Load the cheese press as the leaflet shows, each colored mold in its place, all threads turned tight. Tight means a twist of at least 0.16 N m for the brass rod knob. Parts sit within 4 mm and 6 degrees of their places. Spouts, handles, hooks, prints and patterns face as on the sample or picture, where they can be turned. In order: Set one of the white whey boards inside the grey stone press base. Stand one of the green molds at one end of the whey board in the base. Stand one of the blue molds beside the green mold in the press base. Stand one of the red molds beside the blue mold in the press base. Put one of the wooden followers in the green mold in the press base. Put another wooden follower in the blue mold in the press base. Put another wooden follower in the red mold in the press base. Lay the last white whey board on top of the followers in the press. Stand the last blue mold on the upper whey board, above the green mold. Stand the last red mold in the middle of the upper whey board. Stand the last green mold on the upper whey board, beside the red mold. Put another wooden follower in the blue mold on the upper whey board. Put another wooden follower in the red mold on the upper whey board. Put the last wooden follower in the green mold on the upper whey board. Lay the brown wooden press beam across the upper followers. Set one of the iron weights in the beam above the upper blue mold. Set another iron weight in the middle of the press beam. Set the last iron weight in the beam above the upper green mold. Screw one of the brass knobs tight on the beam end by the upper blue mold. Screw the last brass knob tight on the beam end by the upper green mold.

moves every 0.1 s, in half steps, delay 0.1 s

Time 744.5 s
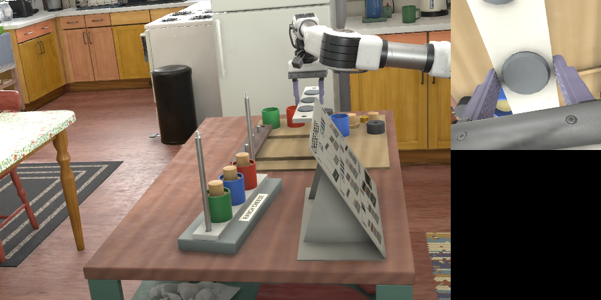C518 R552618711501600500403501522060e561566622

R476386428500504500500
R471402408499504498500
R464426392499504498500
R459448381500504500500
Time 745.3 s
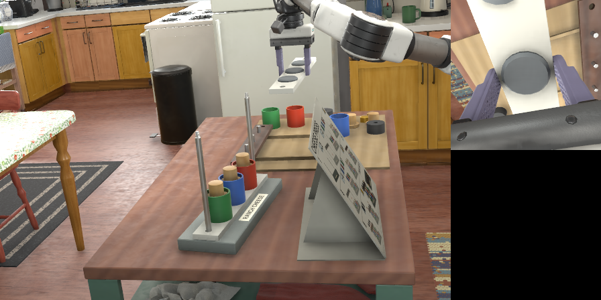C518 R537590670501600501404501529060e569554592

R436476379498506501500e538480440
R430474380500504500500e532482452
R425474384500504500500e522492467
R420478387500504500500
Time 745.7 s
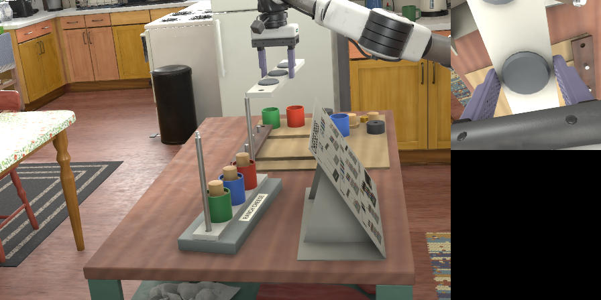C518 R524585646501600501405501533060e576552579

R416478390
R413478393498502501500
R413484395
R412492398
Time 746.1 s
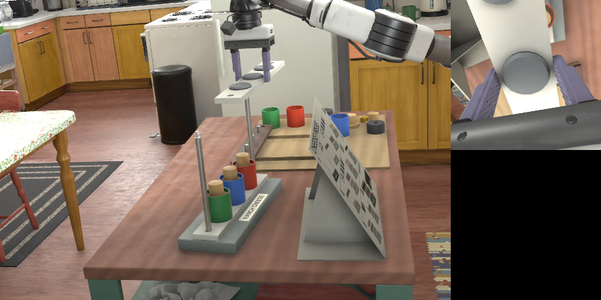C518 R507581624502600501406501535060e578552577

R421508409499500502500
R437524428
R458534453
R477534477
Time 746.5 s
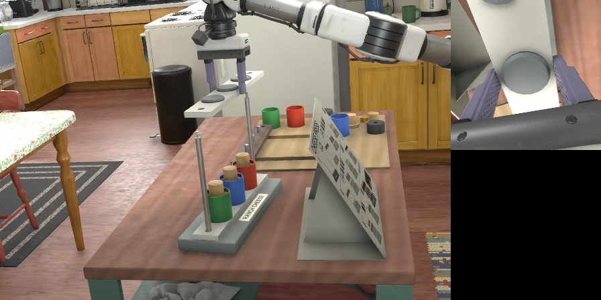C518 R492584607501600501406501535060e574553582

R490524494
hold
hold
hold
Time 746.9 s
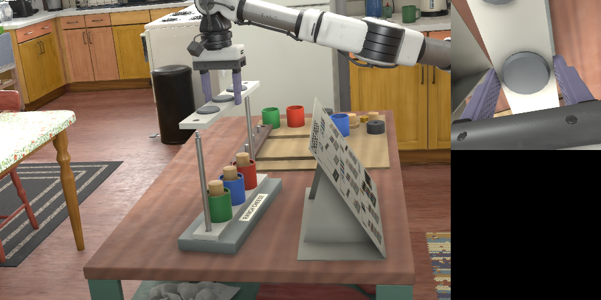C518 R490588605501600500406501535060e573556582

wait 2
R501502502
R501506502
R500510500
R500510500
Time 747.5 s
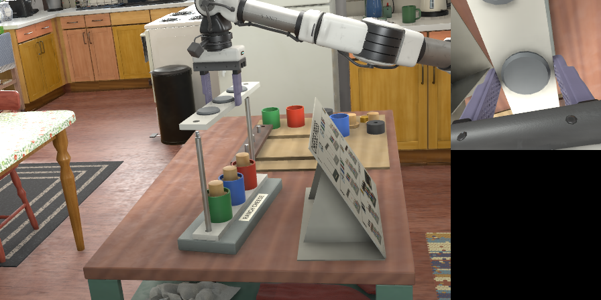C518 R490589606501600500406501535060e573556582

R500510500
R500510500
R500510500
R500510500
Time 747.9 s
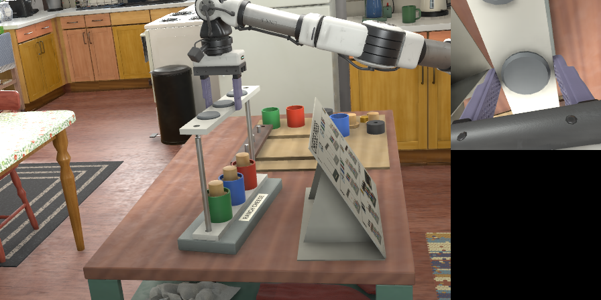C518 R490592606501600500406501535060e573557581

R500508500
R502508499
R502508499
R500510500
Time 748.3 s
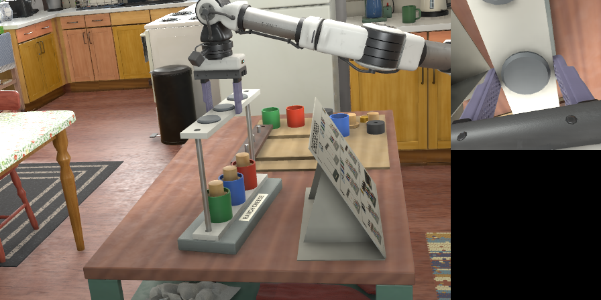C518 R491594606501600500406501535060e573558580

R500510500
R500510500
hold
hold
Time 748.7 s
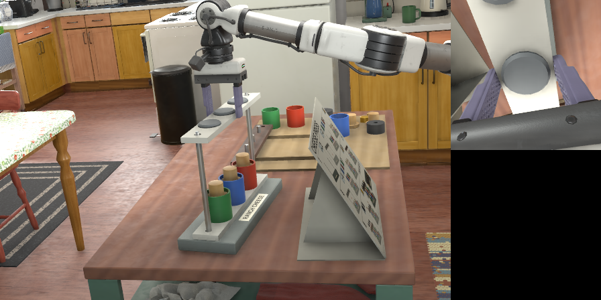C518 R490596606501600500406501535060e573559579

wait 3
R500506500
R500518500
R500536500
R500552500
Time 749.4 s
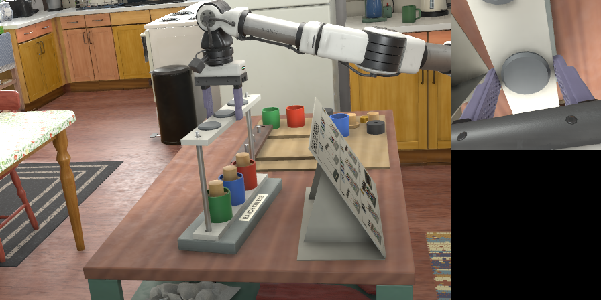C518 R490598606501600500406501535060e573560579

R500572500
R502586499
R502586499
R500576500
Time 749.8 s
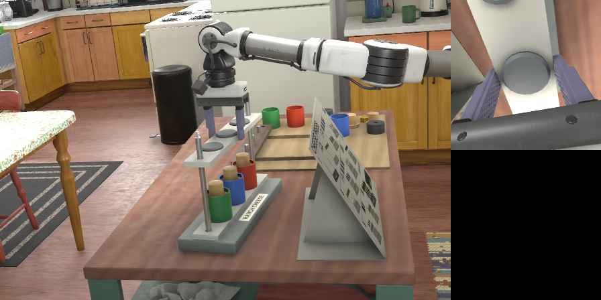C518 R490609606501600500406501535060e574567575

R500556500
R502540499
R500522500501500502500
R500514500
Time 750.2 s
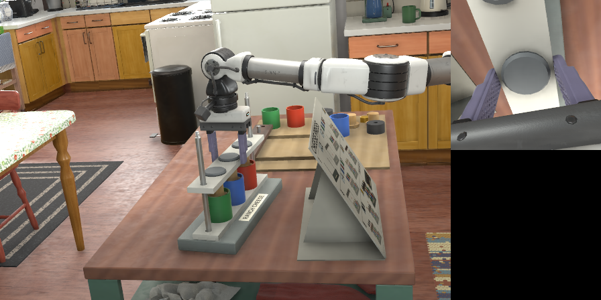C518 R491625606501600501406501535060e574574573

R500506500
hold
hold
R500502500500500500518
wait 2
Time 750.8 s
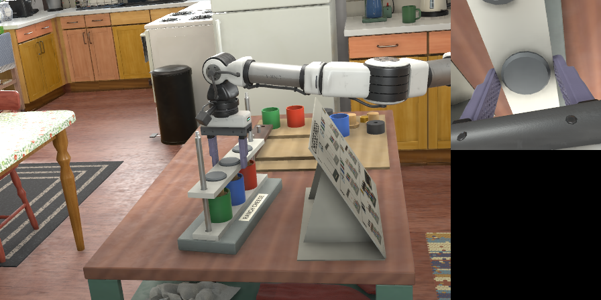C518 R491627606500600501406500535060e574575573

hold
hold
hold
hold
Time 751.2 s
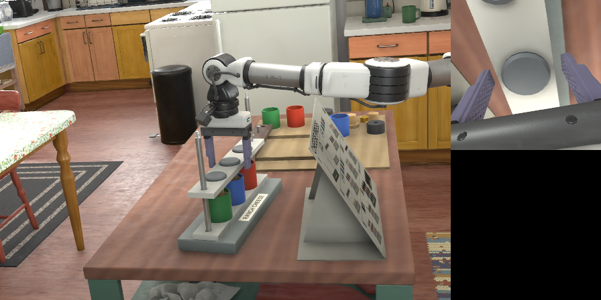C518 R491627606500600501406500535078e574575573

hold
R500494500
R500482500
R502462501
R503438503
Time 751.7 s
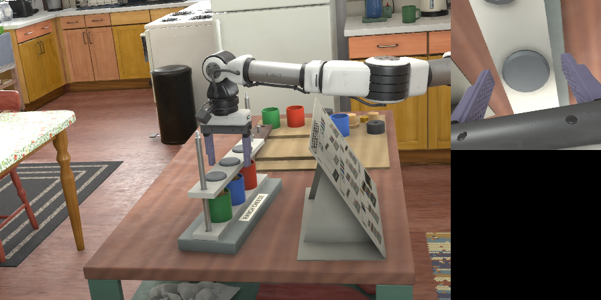C518 R491625606500600501406500535078e574574573

R504412507
R506388515
R514376527
R520374544
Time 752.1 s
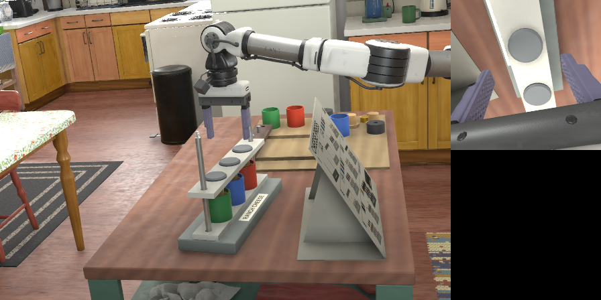C518 R492606608500600501406500535078e574566575

R530392564
R537418583
R544452602
R550484615
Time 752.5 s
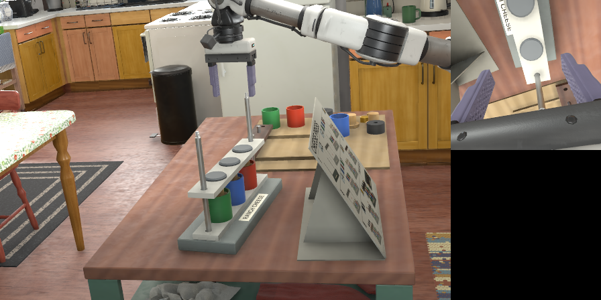C518 R498586621500600500406500535078e574555581

R554512622
R554532622
R555544620
R555550618
